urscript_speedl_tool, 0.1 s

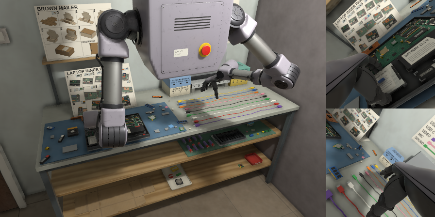R 287 642 1248, 0 100 0, -58 0 81, 96, tips 15 -12 123, 26 105 124, 5 106 125, -16 106 122, -40 102 103. L -353 779 981, -1 100 0, 34 0 -94, 66, tips 15 -6 125, 24 -87 125, 5 -87 125, -14 -87 122, -35 -81 109. Base. Camera 814, 0 52 86, 100 0 0

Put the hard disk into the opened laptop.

speedl(in_tool([0.000, 0.000, 0.000, 0.00, 0.00, 0.00]), a=5) # right
rq_move(0) # right
set_thumb([0.000, 0.000, 0.000]) # right
set_index([0.000, 0.000, 0.000]) # right
set_middle([0.000, 0.000, 0.000]) # right
set_ring([0.000, 0.000, 0.000]) # right
set_little([0.000, 0.000, 0.000]) # right
speedl(in_tool([-0.001, 0.007, 0.007, 0.00, 0.00, 0.00]), a=5) # left
rq_move(120) # left
set_thumb([0.000, 0.000, 0.000]) # left
set_index([0.000, 0.000, 0.000]) # left
set_middle([0.000, 0.000, 0.000]) # left
set_ring([0.000, 0.000, 0.000]) # left
set_little([0.000, 0.000, 0.000]) # left
set_base([0.000, 0.000, 0.00])
